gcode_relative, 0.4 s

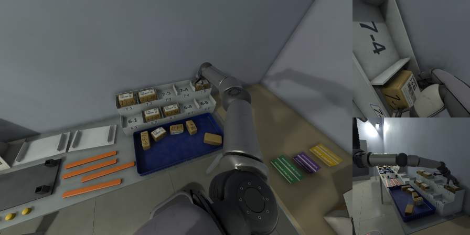R 631 -518 185, -6 -34 -94, 99 -16 -1, 54, tips 13 5 105, 18 71 105, 4 71 105, -10 71 102. Base. Head -29 52. Camera 117 -39 687, 54 -30 -79, -49 -87 0

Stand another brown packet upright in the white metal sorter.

G91 G1 X-0.2 Y0.3 Z1.0 A0.0 B0.0 C0.0 S61.3
M100 (thumb) -0.5 -0.9 0.0
M100 (index) 0.0 3.6 0.0
M100 (middle) 0.0 3.5 0.0
M100 (ring) 0.0 3.7 0.0
